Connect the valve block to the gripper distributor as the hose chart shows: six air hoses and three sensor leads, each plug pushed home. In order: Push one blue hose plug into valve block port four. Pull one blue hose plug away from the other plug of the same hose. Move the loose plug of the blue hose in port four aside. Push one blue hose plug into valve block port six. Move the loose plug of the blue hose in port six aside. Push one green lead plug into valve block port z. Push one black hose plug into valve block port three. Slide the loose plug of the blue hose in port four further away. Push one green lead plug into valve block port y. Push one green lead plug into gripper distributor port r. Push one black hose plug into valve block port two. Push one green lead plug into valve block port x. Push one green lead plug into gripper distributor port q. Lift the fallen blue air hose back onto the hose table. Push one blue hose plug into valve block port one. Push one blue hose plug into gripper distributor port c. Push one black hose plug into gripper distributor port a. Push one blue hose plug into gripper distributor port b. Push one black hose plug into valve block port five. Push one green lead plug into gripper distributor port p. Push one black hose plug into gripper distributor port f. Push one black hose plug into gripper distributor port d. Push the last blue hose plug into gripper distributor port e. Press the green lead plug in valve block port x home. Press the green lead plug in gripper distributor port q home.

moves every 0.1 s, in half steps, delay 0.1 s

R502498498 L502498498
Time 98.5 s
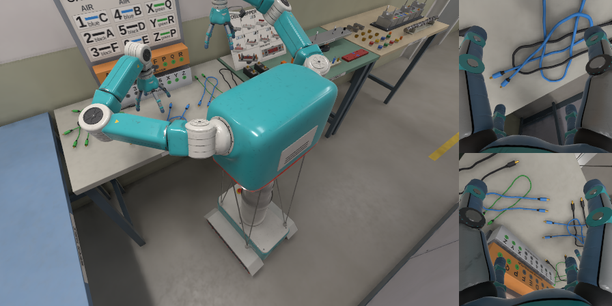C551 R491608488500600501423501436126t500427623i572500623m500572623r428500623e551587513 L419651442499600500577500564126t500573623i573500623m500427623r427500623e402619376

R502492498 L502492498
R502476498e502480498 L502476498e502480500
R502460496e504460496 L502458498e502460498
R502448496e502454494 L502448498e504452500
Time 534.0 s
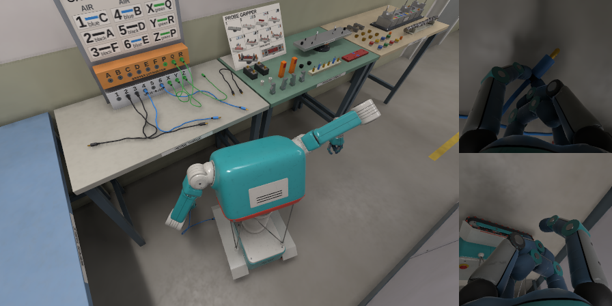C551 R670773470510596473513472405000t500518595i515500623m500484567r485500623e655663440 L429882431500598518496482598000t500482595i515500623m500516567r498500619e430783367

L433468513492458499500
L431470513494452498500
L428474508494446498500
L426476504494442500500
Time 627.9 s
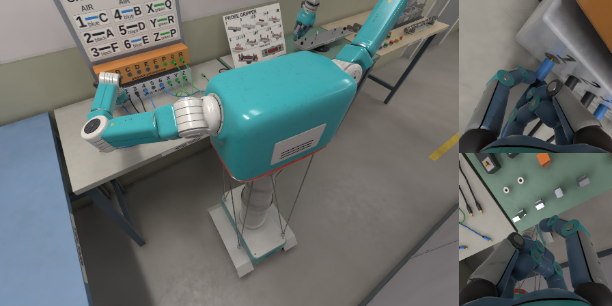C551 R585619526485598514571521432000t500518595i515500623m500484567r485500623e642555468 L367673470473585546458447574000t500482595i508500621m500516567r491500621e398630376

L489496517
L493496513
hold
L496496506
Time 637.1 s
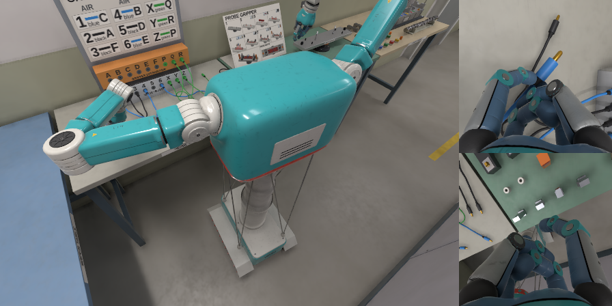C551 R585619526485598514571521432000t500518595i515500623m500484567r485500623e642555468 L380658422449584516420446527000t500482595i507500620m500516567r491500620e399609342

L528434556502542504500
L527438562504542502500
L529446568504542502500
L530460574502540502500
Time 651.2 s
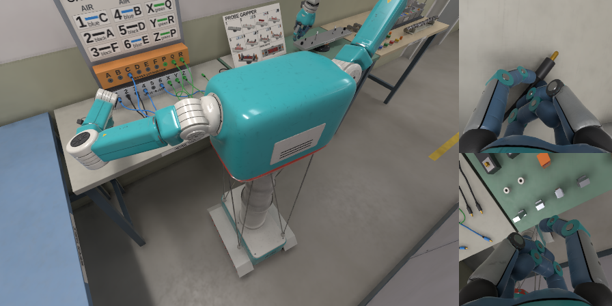C551 R585619526485598514571521432000t500518595i515500623m500484567r485500623e642555468 L356678426450586505414450508000t500482595i509500621m500516567r492500621e398622352

L529438506502546502500
L531432516502546502500
L534426523502544504500
L536422527502544504500
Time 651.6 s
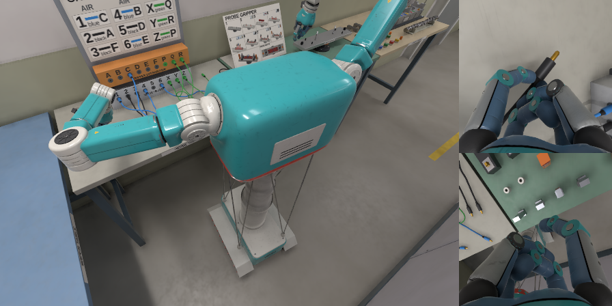C551 R585619526485598514571521432000t500518595i515500623m500484566r485500623e642555468 L362667428453586521421448533000t500482595i509500621m500516567r492500621e398613346

L539422535504544504500
L537428543504542504500
L532438554504540504500
L527450566504538502500
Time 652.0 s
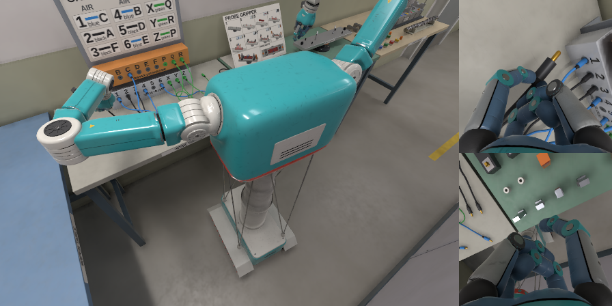C551 R585619526485598514571521432000t500518595i515500623m500484567r485500623e642555468 L371649438460583539440445558000t500482595i509500621m500516567r491500621e398604346

L520470577502532500500
L512490583502526500500
L500514574498516498500
L490532555494506496500
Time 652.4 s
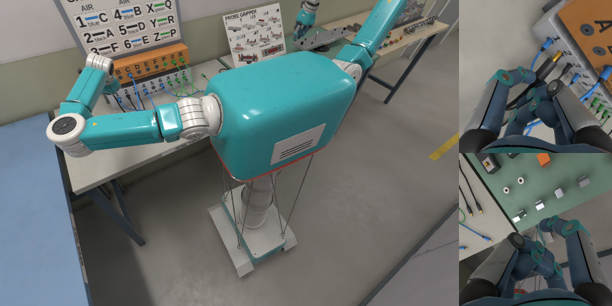C551 R585619526485598514571521432000t500518595i515500623m500484567r485500623e642555468 L375644455470583548455444569000t500482595i509500621m500516567r491500621e395613360

L489528535
L491514519
L495504508
hold
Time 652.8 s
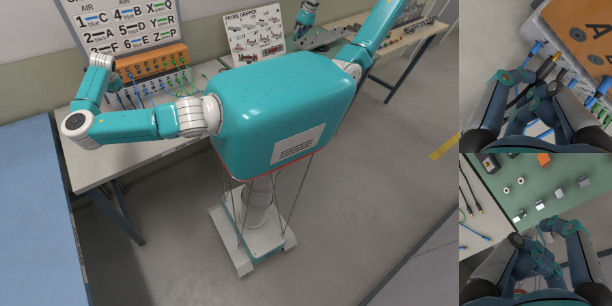C551 R585619526485598514571521432000t500518595i515500623m500484567r485500623e642555468 L372650462472584546454446571000t500482595i509500621m500516567r491500621e395617367

hold
L502496498
hold
L500494500
L496492506498500498500
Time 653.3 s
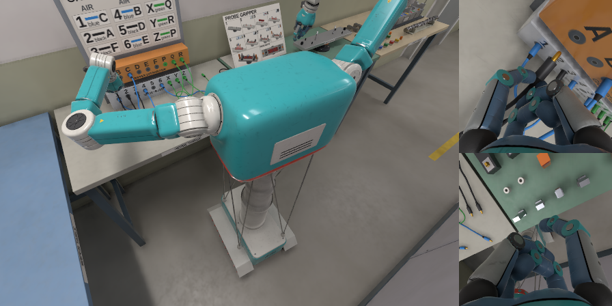C551 R585619526485598514571521432000t500518595i515500623m500484567r485500623e642555468 L372650462472584546454446571000t500482595i509500621m500516567r491500621e395617367

L495488512496502498500
L493486515494502498500
L495486510
L497490508496500500500
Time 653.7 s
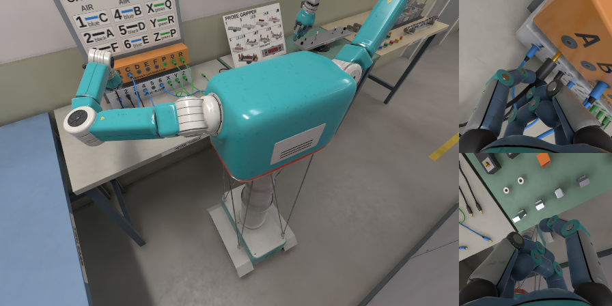C551 R584620526485598514571521432000t500518595i515500623m500484567r485500623e642555468 L371648465473586543454449573000t500482595i509500621m500516567r491500621e395617372

hold
hold
hold
hold
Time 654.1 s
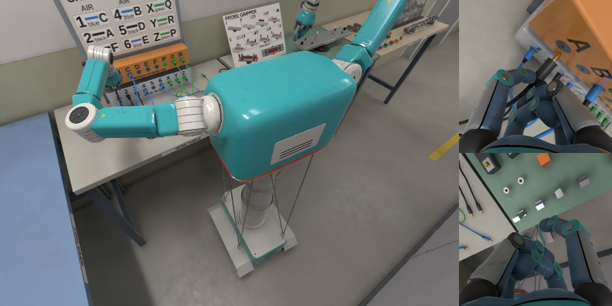C551 R585620526485598514571521432000t500518595i515500623m500484567r485500623e642555468 L370647465473587542454450574000t500482595i509500621m500516567r491500621e395617373

L500496498
L498496500502500498500
L496498502
L496500504
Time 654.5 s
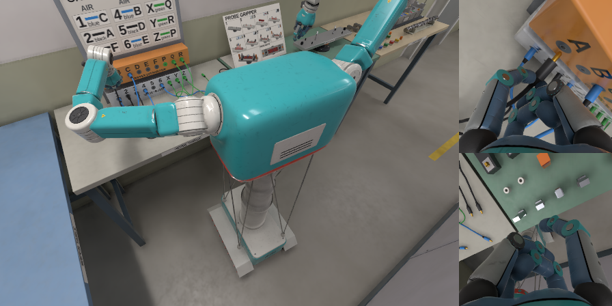C551 R585620526485598514571521432000t500518595i515500623m500484567r485500623e642555468 L370647465473586543454450573000t500482595i509500621m500516567r491500621e395617373

L494498506
L496494506
L498492506
L498492506
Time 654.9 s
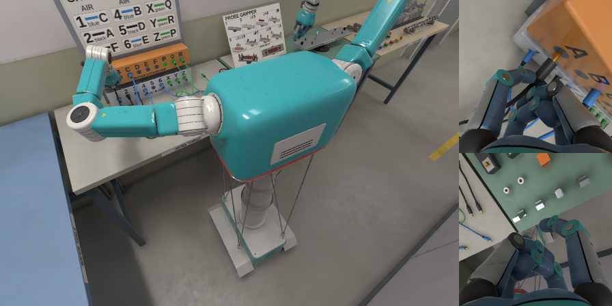C551 R585620526485598514571521432000t500518595i515500623m500484567r485500623e642555468 L369647467474587543454450573000t500482595i509500621m500516567r491500621e395617375

L498492506
L498494504
hold
hold
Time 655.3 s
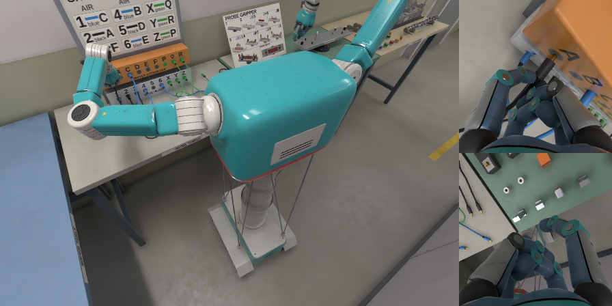C551 R585619526485598514571521432000t500518595i515500623m500484567r485500623e642555468 L369646468474587543454450573000t500482595i508500621m500516567r491500621e395617376

L495498508
L493498515
L491498517
L489496515
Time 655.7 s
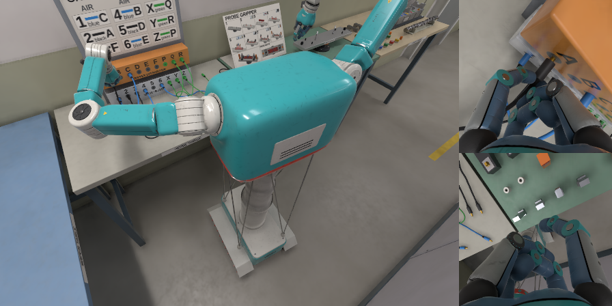C551 R585619526485598514571521432000t500518595i515500623m500484567r485500623e642555468 L368647469474587542454450573000t500482595i508500621m500516567r491500621e396617379

L489496517
L491498517
hold
hold
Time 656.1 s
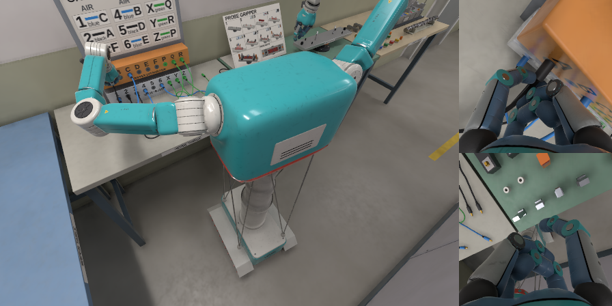C551 R585619526485598514571521432000t500518595i515500623m500484567r485500623e642555468 L367647471474587542453451574000t500482595i508500621m500516567r491500621e396617380

L496498506
L500498502
L502498498
L504498494
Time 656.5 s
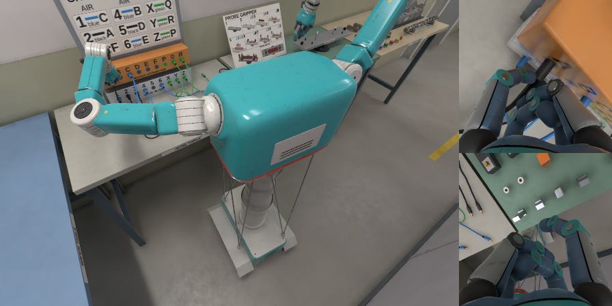C551 R585619526485598514571521432000t500518595i515500623m500484567r485500623e642555468 L367647470474587542454450573000t500482595i508500621m500516567r491500621e396617379

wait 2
Li487500492
hold
Li502500498r497500499
Li507500500r493500500
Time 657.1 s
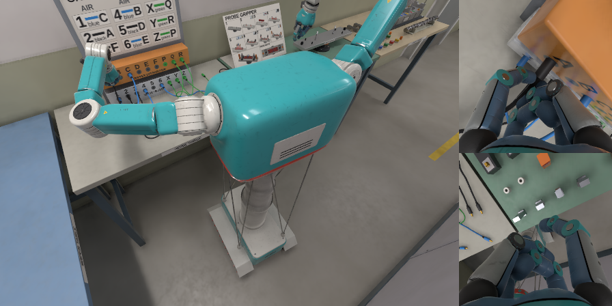C551 R584620526485598514571521432000t500518595i515500623m500484567r485500623e642555468 L367646470474586543454450573000t500482595i508500621m500516567r491500621e395617378

Li507500500r493500500
Li507500499r493500499
Li505500501r497500501
Li501500503r500500502
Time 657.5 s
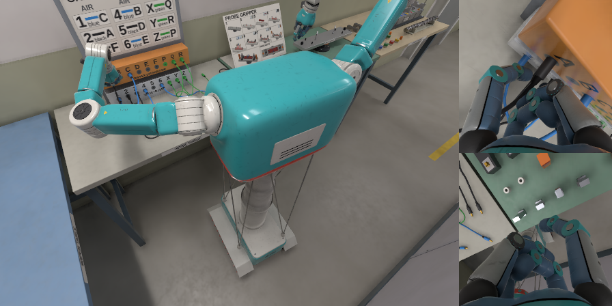C551 R585620526485598514571521432000t500518595i515500623m500484566r485500623e642555468 L368647470474587543454450573000t500482595i515500620m500516567r484500620e395617378

Li498500502
Li498500502
hold
hold
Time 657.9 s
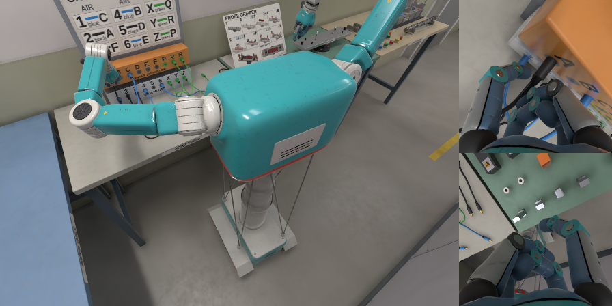C551 R585619526485598514571521432000t500518595i515500623m500484567r485500623e642555468 L368647470474587543454450573000t500482595i516500623m500516567r484500623e395617378

L504486494
L509474487500502500500
L524460478500508500500
L542450475500518500500
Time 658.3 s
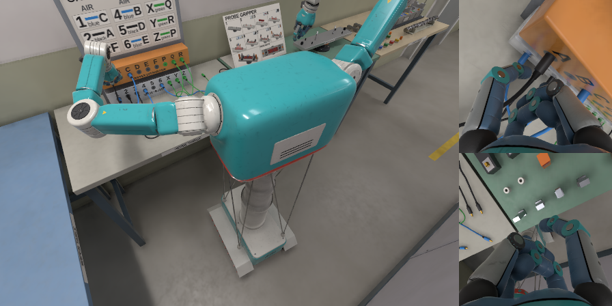C551 R584620526485598514571521432000t500518595i515500623m500484567r485500623e642555468 L369643468474587543455450574000t500482595i515500623m500516567r485500623e395616377

L566456477500534500500
L589472481500548500500
L597490482500556498500
L599502484500556498500
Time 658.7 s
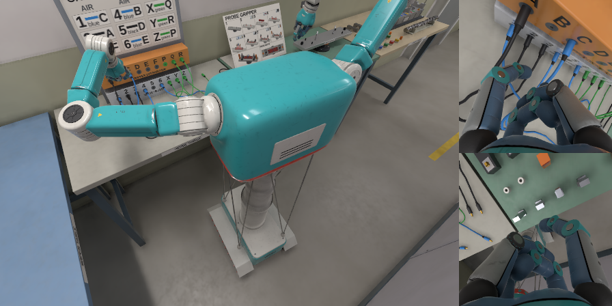C551 R585620526485598514571521432000t500518595i515500623m500484567r485500623e642555468 L385636464487587548478450584000t500482595i515500623m500516567r485500623e394612370

L597516484502556500500
L595526487502556500500
L595532487500556498500
L593534487500556498500
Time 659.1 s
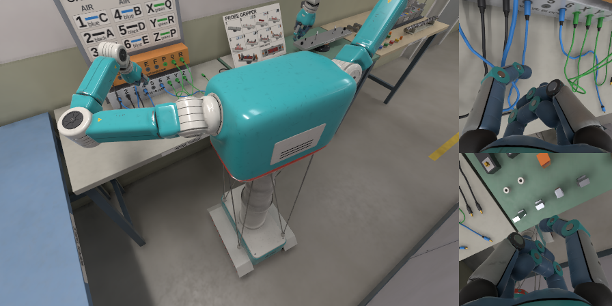C551 R585619526485598514571521432000t500518595i515500623m500484567r485500623e642555468 L407641461508587549515450585000t500482595i515500623m500516567r485500623e395614366

L593538487500556500500
L595538489500556500500
L595538489500556500500
L595536489502556500500
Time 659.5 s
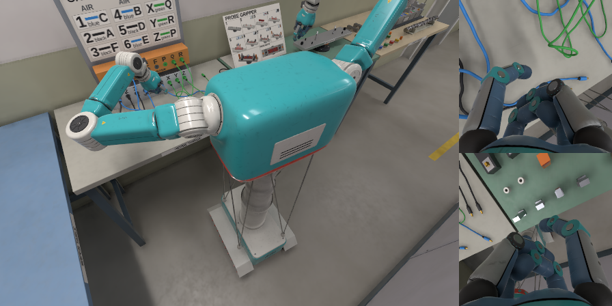C551 R585619526485598514571521432000t500518595i515500623m500484566r485500623e642555468 L431651458530587539553450569000t500482595i515500623m500516567r485500623e396622370

L595536489500556498500
L597536488500556498500
L597536488500556500500
L593540489500554500500
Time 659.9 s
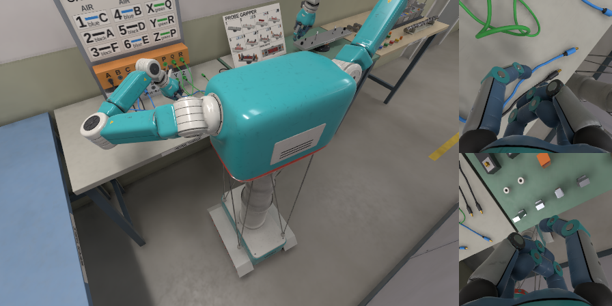C551 R585619526485598514571521432000t500518595i515500623m500484567r485500623e642555468 L453660456544587523576450541000t500482595i515500623m500516567r485500623e399631380

L588542491502548500500
L578546492502542500500
L558552496500528500500
L536554497500512500500
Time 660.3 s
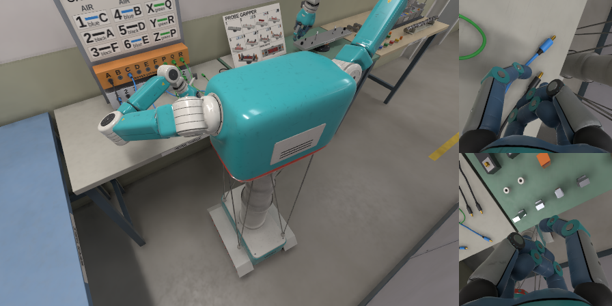C551 R585619526485598514571521432000t500518595i515500623m500484567r485500623e642555468 L468669454549587510585450517000t500482595i515500623m500516567r485500623e404637389

L520544498500504500500
L510528499
L504514500
hold
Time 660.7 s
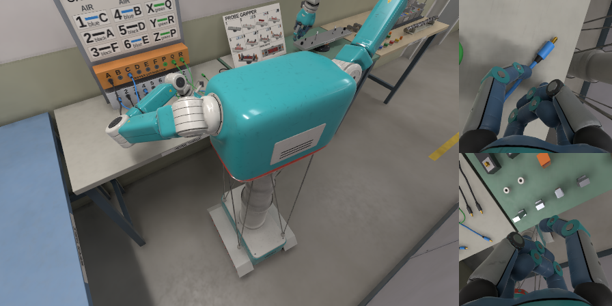C551 R585619526485598514571521432000t500518595i515500623m500484567r485500623e642555468 L472678454549587508585450514000t500482595i515500623m500516567r485500623e407643391

hold
hold
L506502502
L514506505500502500500
L519510507
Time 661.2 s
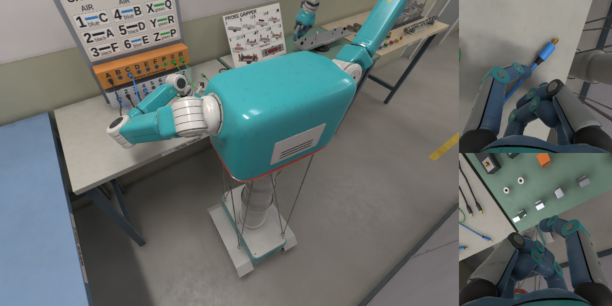C551 R585619526485598514571521432000t500518595i515500623m500484567r485500623e642555468 L473679455550586508585450514000t500482595i515500623m500516567r485500623e408644391

L519514507500502502500
L518518505
L514518503502502500500
L512518501
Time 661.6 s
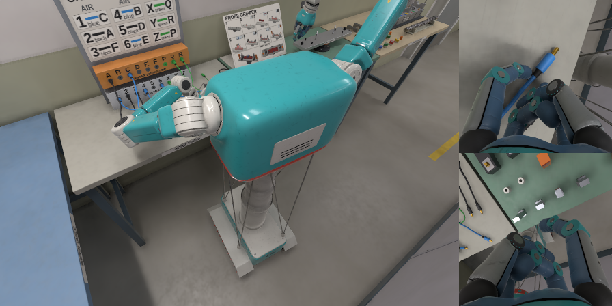C551 R585620526485598514571521432000t500518595i515500623m500484566r485500623e642555468 L477683456549587507586450512000t500482595i515500623m500516567r485500623e410646394

L508516499
L504508500
hold
Lr501500501
Li500500501
hold
L500506498i501500501r500500501
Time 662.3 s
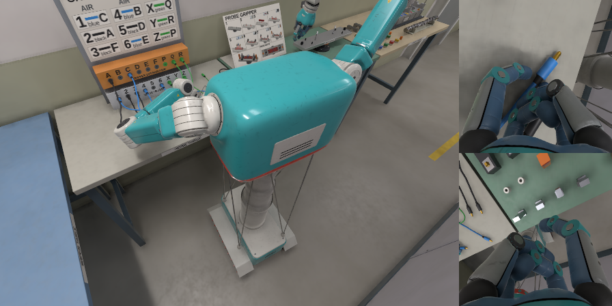C551 R585619526485598514571521432000t500518595i515500623m500484567r485500623e642555468 L478685456550587507586450512000t500482595i515500623m500516567r486500623e411647394

L500510498i501500501r499500501
Li502500501r498500501
hold
hold
L500510498
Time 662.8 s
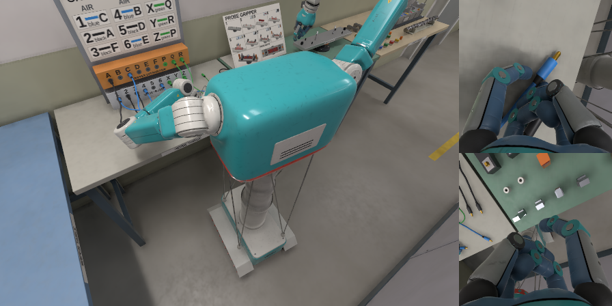C551 R585619526485598514571521432000t500518595i515500623m500484567r485500623e642555468 L478685456550586508586450511000t500482595i514500623m500516567r486500623e411648394

Li493500500r507500500
Li488500495r512500495
hold
Li495500497r505500497
Li499499500r501499500
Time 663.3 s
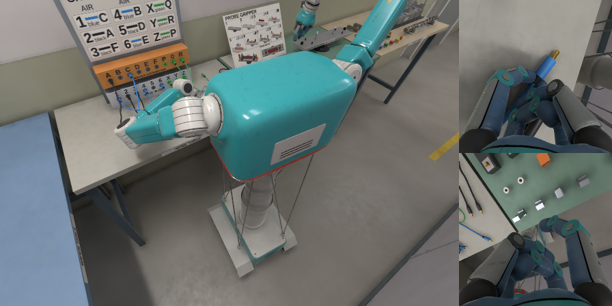C551 R585620526485598514571521432000t500518595i515500623m500484567r485500623e642555468 L478686456550586508586450511000t500482595i509500621m500516567r491500621e411648394

Li501499501r500499501
Li502499502r499499502
hold
L500508498
hold
hold
Li486500491r514500491
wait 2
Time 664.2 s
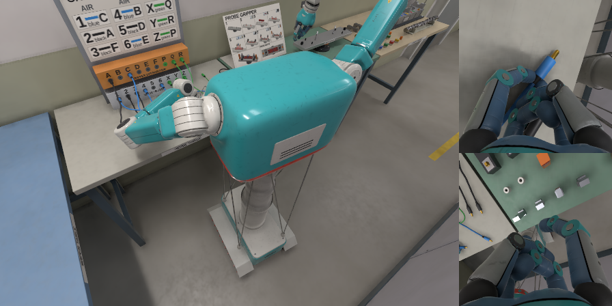C551 R585619526485598514571521432000t500518595i515500623m500484567r485500623e642555468 L478686456550586508586450511000t500482595i509500621m500516567r492500621e411648394

Li487500492r513500492
hold
Li487500493
Lr512500493
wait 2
L500498498
L498486498498496500500e502502500
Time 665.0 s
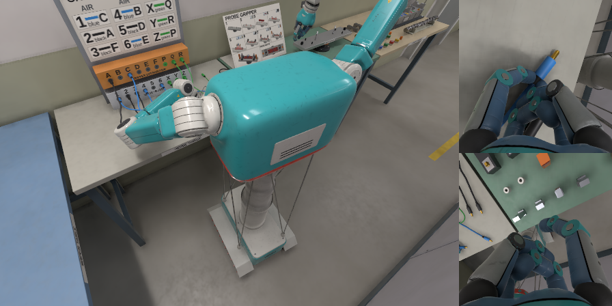C551 R585619526485598514571521432000t500518595i515500623m500484567r485500623e642555468 L478686456550586508586450511000t500482595i509500621m500516567r493500621e411648394

L490460497498484500500
L478436496498472498500r513500492
L464424497500462498500i486500492
L456424495500454498500r514500491
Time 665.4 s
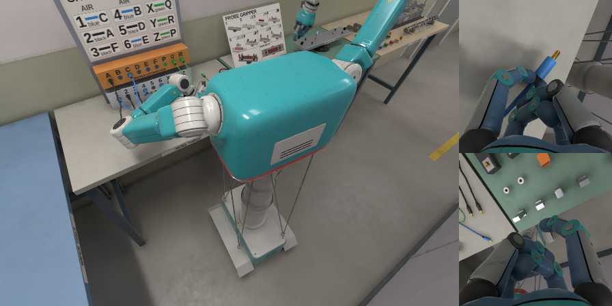C551 R585619526485598514571521432000t500518595i515500623m500484567r485500623e642555468 L473674456548586516581449528000t500482595i509500621m500516567r492500621e407644390

L450426496500452498500
L444428496500452498500i486500491
L442430497502452498500
L439434495502452498500
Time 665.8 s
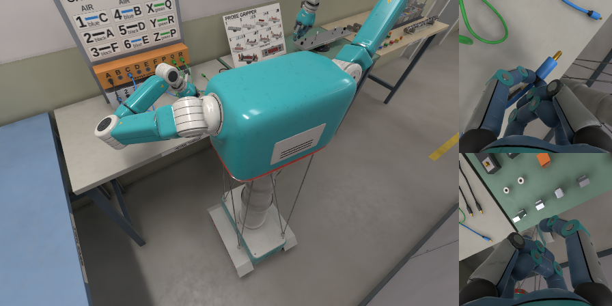C551 R585619526485598514571521432000t500518595i515500623m500484567r485500623e642555468 L461658456540585533565448555000t500482595i509500621m500516567r492500621e401635382

L437438495502452498500
L437442495502452498500
L435446495502452500500
L433452495500452500500
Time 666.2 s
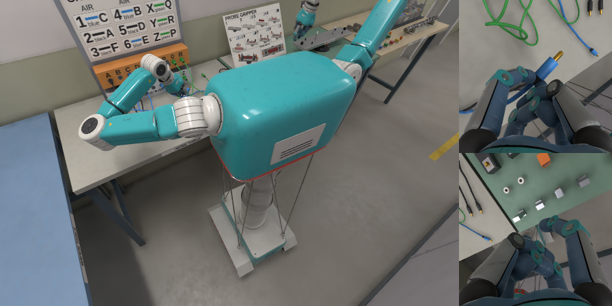C551 R585619526485598514571521432000t500518595i515500623m500484567r485500623e642555468 L449647455528584546544446572000t500482595i509500621m500516567r492500621e398628375

L431460495502450500500
L429466495502450500500
L427470496502452500500
L425472496502452500500
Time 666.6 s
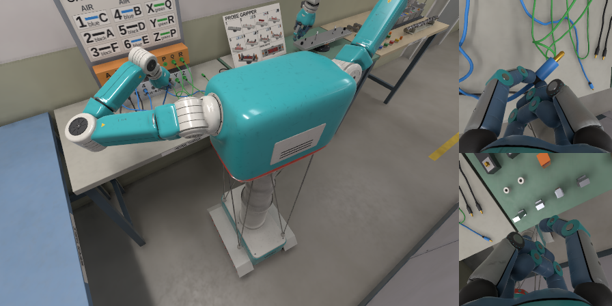C551 R585619526485598514571521432000t500518595i515500623m500484566r485500623e642555468 L431638454507583555510445583000t500482595i509500621m500516567r492500621e395619365

L422478498502452502500
L418484502502452502500
L414494507502454502500
L411504511500456502500
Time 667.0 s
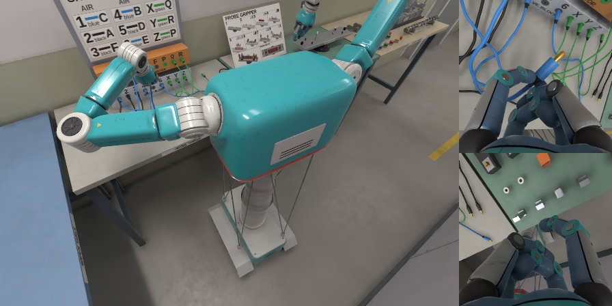C551 R585619526485598514571521432000t500518595i515500623m500484567r485500623e642555468 L412635455486582555481443580000t500482595i509500621m500516567r492500621e395615362

L409514515500460502500
L411520521500464500500
L420532526498472500500
L428540534498478500500
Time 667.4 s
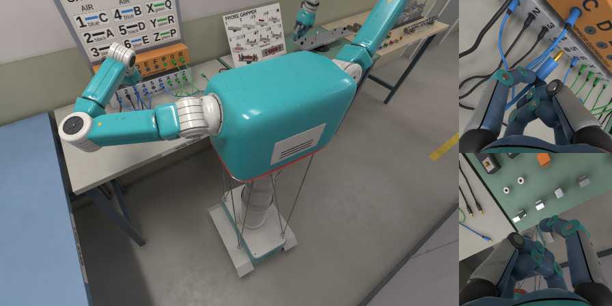C551 R585619526485598514571521432000t500518595i515500623m500484567r485500623e642555468 L393640459472582549460443572000t500482595i509500621m500516567r492500621e395617365

L445546538496488498500
L461546537494496498500
L476532528
L489516519
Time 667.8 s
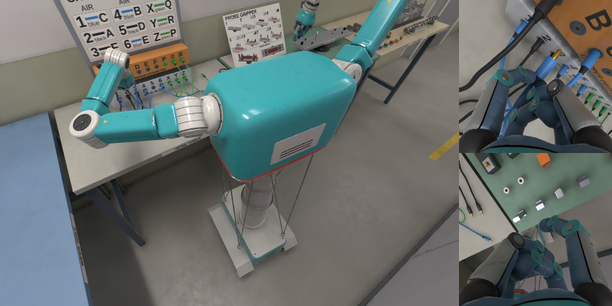C551 R584620526485598514571521432000t500518595i515500623m500484567r485500623e642555468 L383650467471584545455446572000t500482595i509500621m500516567r492500621e396623373

L497504508
hold
hold
hold
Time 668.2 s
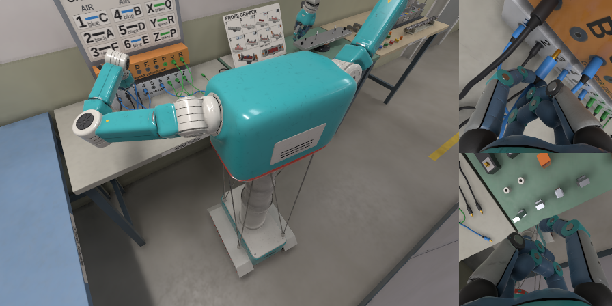C551 R585619526485598514571521432000t500518595i515500623m500484567r485500623e642555468 L382651468470584545456446572000t500482595i509500621m500516567r492500621e396623374

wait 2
L498494502500502498500
L496492506498504498500
L493488513498506498500
L491486513496508496500
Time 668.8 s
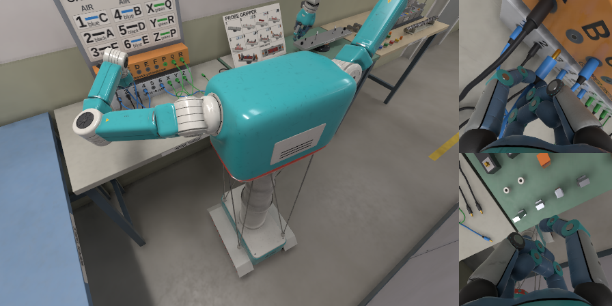C551 R585619526485598514571521432000t500518595i515500623m500484567r485500623e642555468 L381650469472585545456447573000t500482595i509500621m500516567r492500621e396623375

L493488511496508496500
L497492508498506498500
L498494504
hold
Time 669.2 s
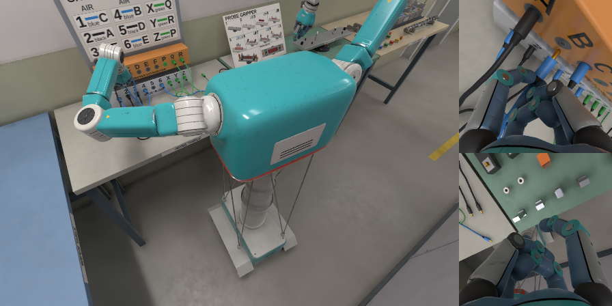C551 R585620526485598514571521432000t500518595i515500623m500484567r485500623e642555468 L380648472476586544459450576000t500482595i509500621m500516567r492500621e396622379

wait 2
L498498500
L494498502
L494498506498500498500
L497496508
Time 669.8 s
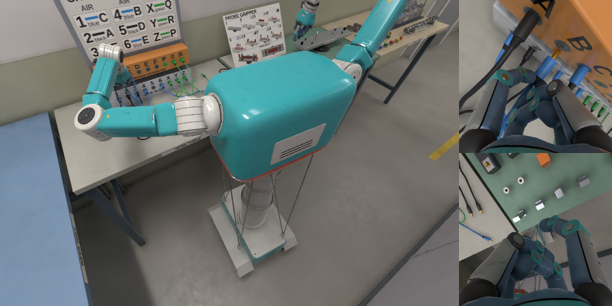C551 R585619526485598514571521432000t500518595i515500623m500484567r485500623e642555468 L379648472476587544459450576000t500482595i509500621m500516567r492500621e397622380

L498492506500500500500
L498490504
L498490504
L498492504
